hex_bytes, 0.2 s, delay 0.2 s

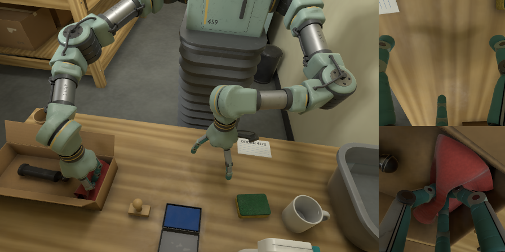R -271 642 315, 1 100 0, 99 -1 -12, 8, tips 0 -12 148, 7 8 147, -9 9 147. L 132 598 398, 5 100 -1, 30 -3 -95, 142, tips 0 82 146, 71 -41 147, -71 -41 147. Camera 676, 5 75 65, 100 -6 0

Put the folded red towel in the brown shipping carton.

8017FA847800800800FFF800800800800800800800800800800800800800800800000800800800800800800800800800
